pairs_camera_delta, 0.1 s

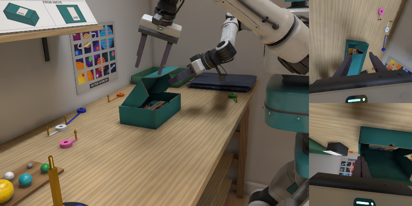R 75 -92 1217, -74 39 55, -48 27 -84, 2. L -19 -125 1000, -27 79 55, -95 -31 -2, 70. Base. Camera 1216, -4 -95 -31

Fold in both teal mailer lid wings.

R: position x=+0 y=+0 z=+0 rotation rx=+0.0 ry=+0.0 rz=+0.2 grip=-2 | L: position x=+12 y=-21 z=+39 rotation rx=-9.2 ry=+11.6 rz=+2.7 | base forward=+0 left=+0 turn_left=+0.0
